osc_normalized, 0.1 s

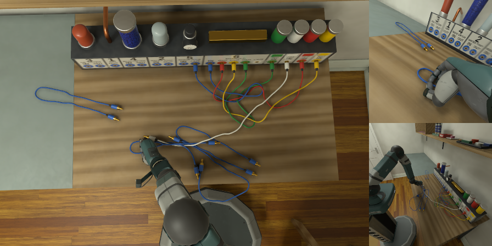R 393 394 -5, -10 33 -94, 92 39 3, 0, tips 18 37 105, 19 52 107, 6 44 70. Base. Camera 366 235 1276, 13 2 -99, 19 -98 1

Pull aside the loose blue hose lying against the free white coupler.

[-0.001, 0.000, 0.004, 0.000, 0.000, 0.000, 1.00, 0.001, 0.009, 0.001, 0.000, 0.000, 0.000, 0.000, 0.000, 0.000, 0.000, 0.000, 0.000]
